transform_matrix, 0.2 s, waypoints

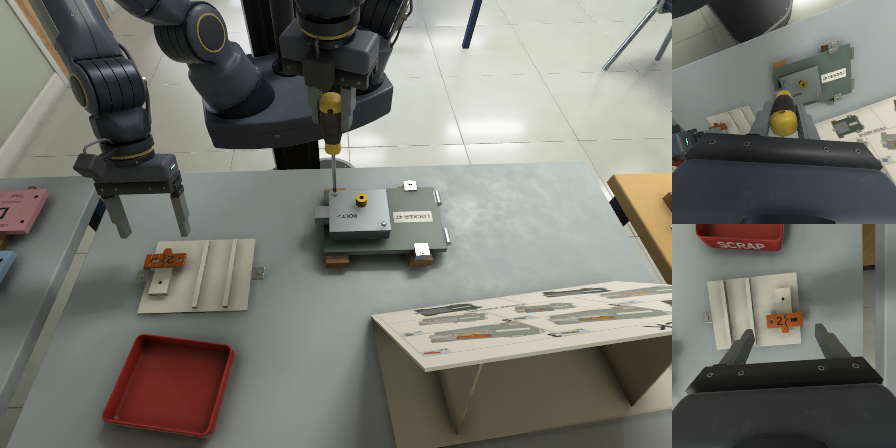R 449 -323 82, 40 -10 -91, -26 -97 0, 88. L 451 -15 236, -3 2 -100, 61 80 0, 33. Base. Camera 870 -126 582, -56 15 -82, 28 96 -2
right matrix: 0.881 -0.257 0.397 0.449 -0.236 -0.966 -0.103 -0.323 0.410 -0.002 -0.912 0.082; gripper: 0.088
left matrix: -0.795 0.606 -0.029 0.451 0.606 0.795 0.017 -0.015 0.033 -0.004 -0.999 0.236; gripper: 0.033
base: 0.000 0.000 0.000

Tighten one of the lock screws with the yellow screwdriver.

right matrix: 0.881 -0.257 0.397 0.449 -0.236 -0.966 -0.103 -0.323 0.410 -0.003 -0.912 0.082
left matrix: -0.962 0.273 -0.034 0.458 0.273 0.962 0.006 -0.010 0.034 -0.004 -0.999 0.250; gripper: 0.024
